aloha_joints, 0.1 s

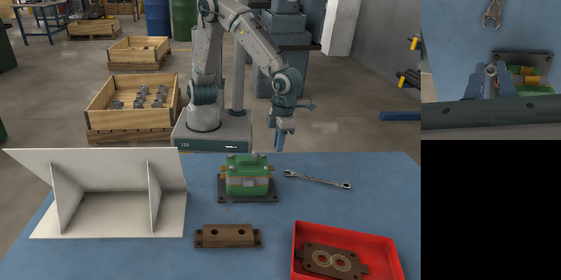R joints -21 18 25 112 -10 52 -53, 385 294 121, 0 -1 -100, 97 24 -1, 16. Torso joints 451. Base. Camera 1234 164 635, -86 -10 -51, -11 99 -1
[-0.360, 0.314, 0.445, 1.963, -0.171, 0.908, -0.920, 0.15, 0.451, 0.000, 0.000, 0.000]

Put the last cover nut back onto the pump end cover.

[-0.217, 0.324, 0.527, 1.909, -0.201, 0.961, -1.463, 0.00, 0.451, 0.000, 0.000, 0.000]
